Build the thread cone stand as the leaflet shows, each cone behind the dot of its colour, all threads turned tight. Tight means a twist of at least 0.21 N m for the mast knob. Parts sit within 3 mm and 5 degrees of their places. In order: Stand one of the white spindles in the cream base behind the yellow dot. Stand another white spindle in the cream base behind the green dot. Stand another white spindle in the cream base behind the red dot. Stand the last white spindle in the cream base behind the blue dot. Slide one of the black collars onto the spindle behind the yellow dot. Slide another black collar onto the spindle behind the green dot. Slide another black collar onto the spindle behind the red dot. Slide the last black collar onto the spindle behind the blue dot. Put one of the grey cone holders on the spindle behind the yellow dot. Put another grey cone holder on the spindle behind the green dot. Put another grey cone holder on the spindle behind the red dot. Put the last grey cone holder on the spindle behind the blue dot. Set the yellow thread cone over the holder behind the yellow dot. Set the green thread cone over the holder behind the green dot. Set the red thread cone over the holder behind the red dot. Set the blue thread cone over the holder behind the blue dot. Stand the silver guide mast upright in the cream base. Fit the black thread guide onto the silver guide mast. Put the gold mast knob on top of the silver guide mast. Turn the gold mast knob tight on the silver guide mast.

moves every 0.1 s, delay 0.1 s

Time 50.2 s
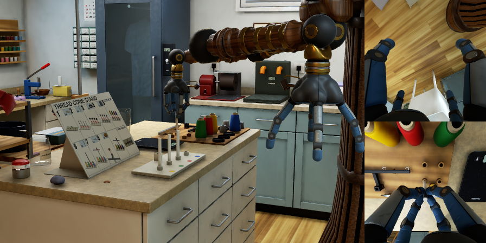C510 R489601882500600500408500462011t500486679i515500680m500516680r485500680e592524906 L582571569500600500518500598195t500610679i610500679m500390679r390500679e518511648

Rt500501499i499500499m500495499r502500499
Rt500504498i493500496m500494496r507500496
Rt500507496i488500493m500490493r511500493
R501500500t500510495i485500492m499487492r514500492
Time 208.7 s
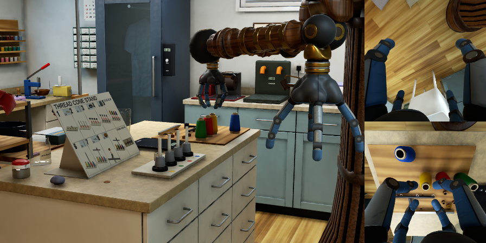C510 R534590892500600500408500461059t500461679i539500679m500539679r461500679e635520919 L582571569500600500518500598195t500610679i610500679m500390679r390500679e518511648

hold
hold
hold
R501499499
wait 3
R501504499
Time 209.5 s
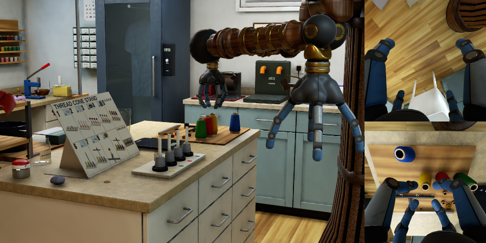C510 R534590892500600500408500461059t500461679i539500679m500539679r461500679e635520919 L582571569500600500518500598195t500610679i610500679m500390679r390500679e518511648

R502510499
R502519499
R502527499
R501530499
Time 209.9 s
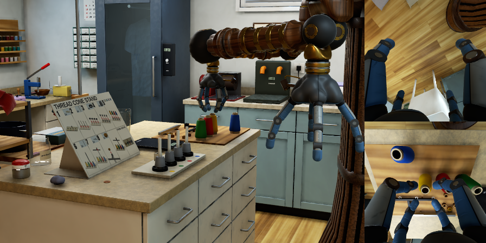C510 R534597892500600500408500461059t500461679i539500679m500539679r461500679e635523918 L582571569500600500518500598195t500610679i610500679m500390679r390500679e518511648

R501527499e497511497
R502520499
R501511500
R501505500
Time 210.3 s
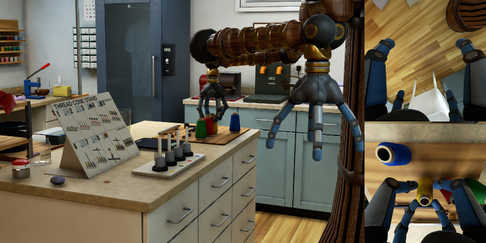C510 R534608891500600500408500461059t500461679i539500679m500539679r461500679e635528917 L582571569500600500518500598195t500610679i610500679m500390679r390500679e518511648

hold
hold
Rt500503500i497500500m500497500r503500500
Rt500505500i495500500m500495500r505500500
Rt500505500i495500500m500495500r505500500
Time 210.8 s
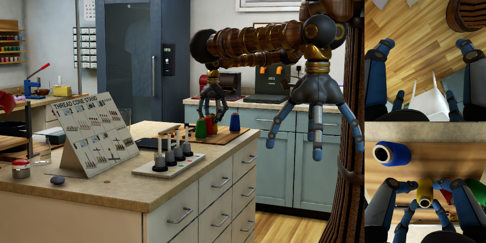C510 R534608891500600500408500461056t500462679i538500679m500538679r462500679e635529917 L582571569500600500518500598195t500610679i610500679m500390679r390500679e518511648

Rt500505500i495500500m500495500r505500500
Rt500505500i495500500m500495500r505500500
Rt500505500i495500500m500495500r505500500
Rt500505500i494500500m500495500r505500500
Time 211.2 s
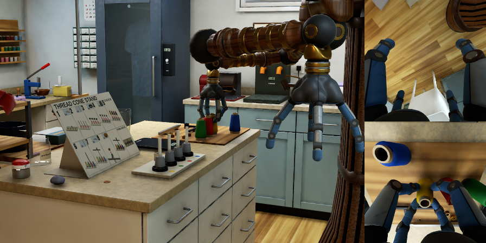C510 R534608891500600500408500461043t500469679i532500679m500532679r468500679e635529917 L582571569500600500518500598195t500610679i610500679m500390679r390500679e518511648

Rt500499500i494500500m500499500r501500500
Rt500503499i495500498m500495498r505500498
Rt500510495i487500493m500486493r514500493
Rt500514494i484500491m500482491r519500491
Rt500512494
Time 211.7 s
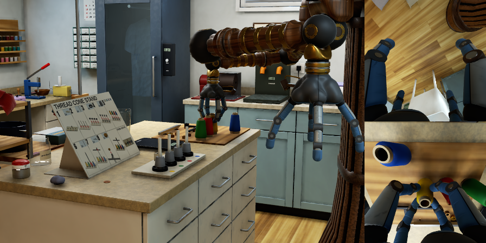C510 R534608891500600500408500461040t500470679i529500679m500530679r470500679e635529917 L582571569500600500518500598195t500610679i610500679m500390679r390500679e518511648

Rr517500492
hold
hold
R501493500
R501486500
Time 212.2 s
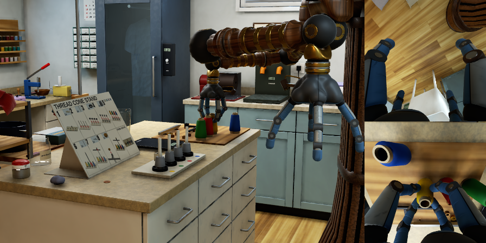C510 R534608891500600500408500461039t500471679i528500679m500529679r470500679e635529917 L582571569500600500518500598195t500610679i610500679m500390679r390500679e518511648

R501476500
R501466500
R501459499t500513494i482499491m500481491r519499491e494478504
R500457496t500514493i480499490m500479490r522499489e492476504
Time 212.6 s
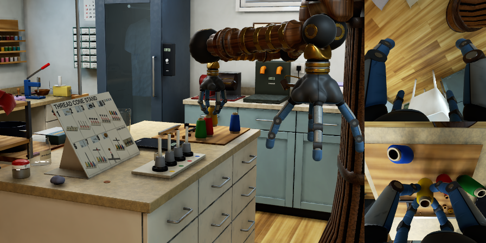C510 R534596891500600500408500461039t500471678i528500679m500529679r470500679e636525918 L582571569500600500518500598195t500610679i610500679m500390679r390500679e518511648

R497459489t500516492i478499488m500477488r524499488e488478503
R494463481
R490471467
R486481454
